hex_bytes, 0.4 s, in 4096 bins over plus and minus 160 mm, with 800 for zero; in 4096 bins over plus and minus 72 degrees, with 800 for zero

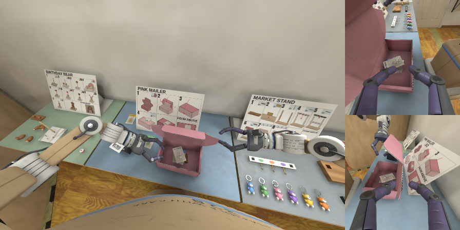R 228 473 262, -86 39 32, 28 -16 95, 27, tips 0 -22 146, 0 21 146. L -54 536 218, 80 60 -10, -12 1 -99, 25, tips 0 21 146, 0 -21 147. Base. Camera 692, 0 77 64, 100 0 0

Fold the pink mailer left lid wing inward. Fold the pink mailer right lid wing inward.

6CF80593F7FB7428E7C978008008008008008006EF5B944984C84C7C5CC4800800800800800800800800800
